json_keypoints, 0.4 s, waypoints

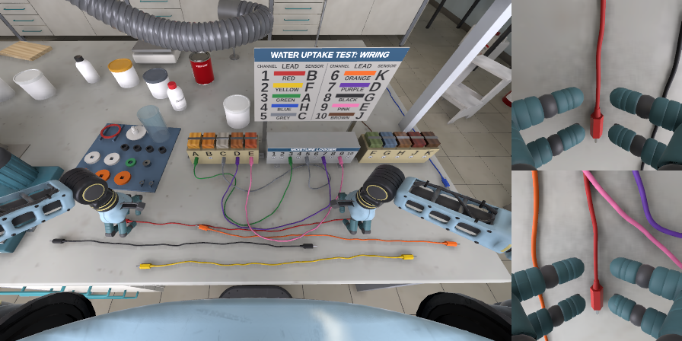R 359 -295 19, 0 0 -100, 100 5 0, 19, tips 19 -17 110, 19 18 109, -19 18 109, -19 -18 109. L 351 393 18, 0 0 -100, -100 5 0, 19, tips 19 17 109, 19 -18 109, -19 -18 109, -19 18 109. Base. Head 0 56. Camera 123 0 645, 56 0 -83, 0 -100 0
{"right": {"points": [358.6, -294.2, 139.2, 339.8, -295.7, 19.1, 378.5, -293.7, 19.3], "thumb": [18.6, -17.1, 109.6], "index": [18.6, 17.9, 109.3], "middle": [-18.6, 17.8, 108.9], "ring": [-18.6, -17.8, 108.9]}, "left": {"points": [351.2, 392.6, 138.4, 331.5, 394.0, 18.4, 370.7, 392.1, 18.3], "thumb": [18.6, 17.4, 108.8], "index": [18.6, -18.0, 108.9], "middle": [-18.6, -17.9, 108.8], "ring": [-18.6, 18.0, 108.7]}, "base": [0.0, 0.0, 0.000], "head": [0.001, 0.981]}

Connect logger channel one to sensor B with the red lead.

{"right": {"points": [358.7, -294.8, 109.6, 343.1, -296.4, -10.4, 374.9, -294.5, -10.4], "thumb": [18.6, -13.2, 107.1], "index": [18.6, 12.6, 106.3], "middle": [-18.6, 12.6, 106.4], "ring": [-18.6, -12.6, 106.4]}, "left": {"points": [349.7, 391.1, 108.4, 333.5, 392.1, -11.6, 365.8, 389.8, -11.6], "thumb": [18.6, 15.7, 108.5], "index": [18.6, -14.3, 108.4], "middle": [-18.6, -14.3, 108.3], "ring": [-18.6, 14.4, 108.1]}, "head": [0.003, 0.979]}
